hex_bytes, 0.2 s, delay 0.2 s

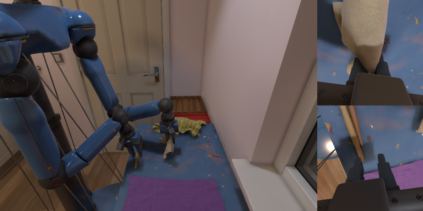R -136 607 605, 21 98 -1, 98 -21 -5, 29. L 39 609 695, 10 100 0, 99 -10 -5, 18. Base. Camera 1504, -2 48 87, 100 5 0

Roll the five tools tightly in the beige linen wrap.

800800800800800800B127F485D8828408037FED45800800800
